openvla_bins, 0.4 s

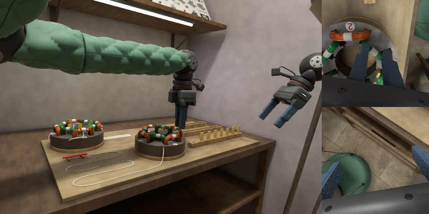R 359 40 650, -59 79 18, 10 -14 98, 110. L 67 60 690, -5 99 15, 37 16 -92, 22. Base. Camera 1115, 6 -99 -15

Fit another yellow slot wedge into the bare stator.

129 128 128 128 128 128 255 181 129 173 130 95 122 50 128 128 128
